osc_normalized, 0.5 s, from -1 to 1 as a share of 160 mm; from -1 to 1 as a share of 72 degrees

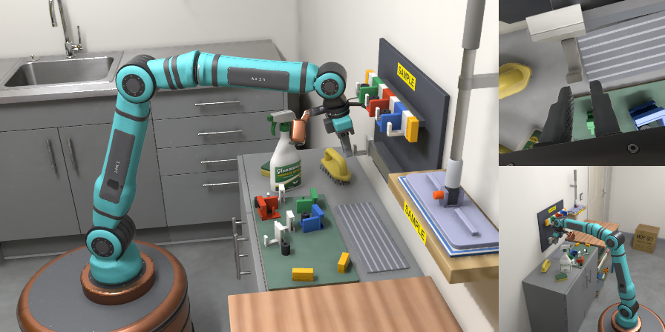R 817 -229 989, 23 -1 -97, -4 -100 0, 19. Base. Camera 385 -1684 1730, 9 88 -46, 99 -12 -5

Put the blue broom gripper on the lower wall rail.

[-0.592, -0.404, -0.271, -0.003, -0.008, 0.039, 0.56, 0.000, 0.000, 0.000]
